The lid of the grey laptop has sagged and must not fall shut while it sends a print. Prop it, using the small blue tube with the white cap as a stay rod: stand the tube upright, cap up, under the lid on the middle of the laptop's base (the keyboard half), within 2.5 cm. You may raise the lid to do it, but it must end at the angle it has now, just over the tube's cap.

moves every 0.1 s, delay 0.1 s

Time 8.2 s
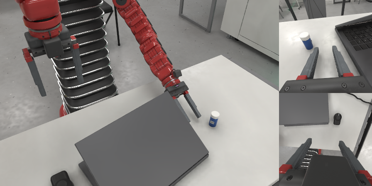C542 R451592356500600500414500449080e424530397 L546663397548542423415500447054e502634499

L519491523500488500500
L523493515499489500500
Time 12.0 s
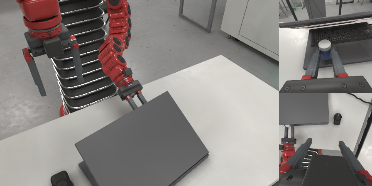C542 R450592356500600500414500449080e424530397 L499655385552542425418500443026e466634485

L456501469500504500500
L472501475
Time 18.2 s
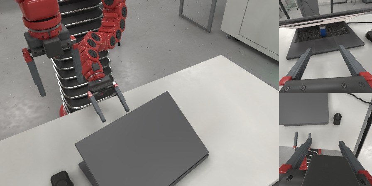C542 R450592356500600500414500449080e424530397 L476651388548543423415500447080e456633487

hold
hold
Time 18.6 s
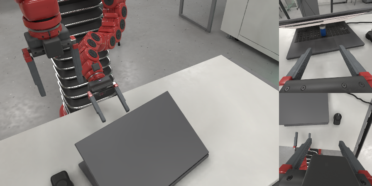C542 R450592356500600500414500449080e424530397 L476651388548543423415500447080e456633487

hold
hold
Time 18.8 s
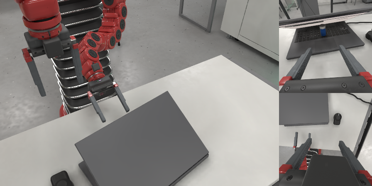C542 R450592356500600500414500449080e424530397 L476651388548543423415500447080e456633487

done
